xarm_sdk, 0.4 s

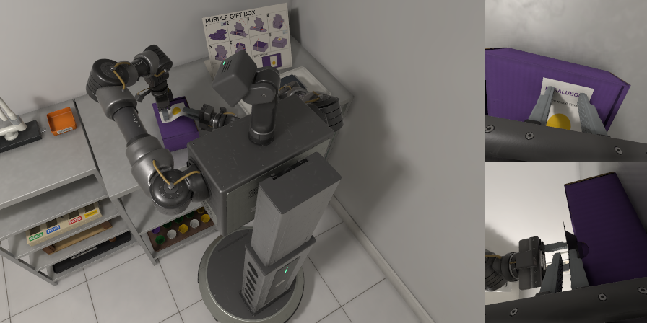R 535 11 101, 80 60 0, 0 0 -100, 12. L 579 89 92, 0 1 -100, 98 -21 0, 38. Base. Camera -370 346 1091, 47 -33 -82, -54 -84 3
right.set_servo_cartesian([534.9, 11.1, 100.6, -89.7, 0.0, -53.0])
right.set_gripper_position(94)
left.set_servo_cartesian([579.0, 88.9, 92.4, 179.9, -0.6, 78.1])
left.set_gripper_position(290)
base.move(0.0, 0.0, 0.0)

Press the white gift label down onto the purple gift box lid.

right.set_servo_cartesian([533.6, 4.7, 99.5, -89.8, 0.0, -52.9])
left.set_servo_cartesian([578.5, 89.4, 83.5, 180.2, -0.2, 78.1])
left.set_gripper_position(294)
